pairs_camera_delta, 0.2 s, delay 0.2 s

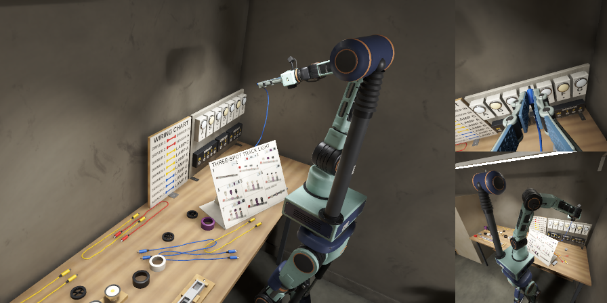R 177 -336 1784, -82 12 56, 49 -37 79, 10. Base. Camera 1036, 10 -87 -48

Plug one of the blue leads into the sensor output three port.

position x=+4 y=+48 z=+62 rotation rx=-4.2 ry=+3.7 rz=-7.1 grip=-4
